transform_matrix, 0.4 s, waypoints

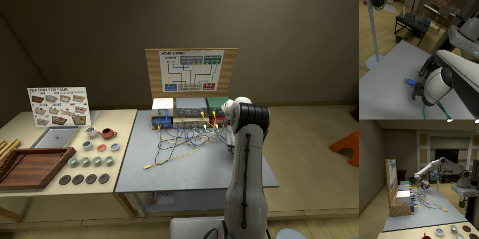R 559 -245 27, -1 -20 -98, -100 1 1, 10, tips 24 44 154, 25 90 156, 9 62 104, -14 57 92, -30 55 83. Base. Head -2 42. Camera 26 153 794, 74 -3 -67, -3 -100 0
matrix: -0.009 -1.000 -0.012 0.559 -0.979 0.011 -0.203 -0.245 0.203 0.010 -0.979 0.027; gripper: 0.010; thumb: 0.024 0.044 0.154; index: 0.025 0.090 0.156; middle: 0.009 0.062 0.104; ring: -0.014 0.057 0.092; little: -0.030 0.055 0.083
base: 0.000 0.000 0.000
head: -0.034 0.732

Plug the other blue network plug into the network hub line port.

matrix: -0.054 -0.998 -0.011 0.564 -0.986 0.055 -0.157 -0.255 0.157 0.002 -0.988 0.001; thumb: 0.024 0.044 0.155; index: 0.024 0.090 0.156; middle: 0.009 0.062 0.105; ring: -0.014 0.057 0.093; little: -0.030 0.056 0.085
